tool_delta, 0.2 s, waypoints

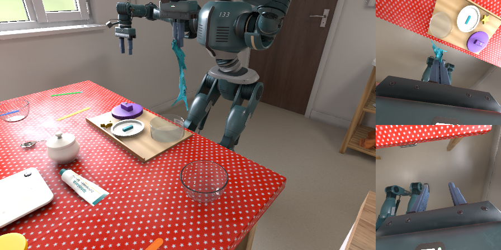R -332 274 1278, -6 100 -8, -80 0 60, 50. L -28 138 770, 1 100 1, -81 0 58, 0. Base. Camera 1196, 0 50 87, 100 0 0

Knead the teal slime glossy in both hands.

R500500500 L534499500500501498503
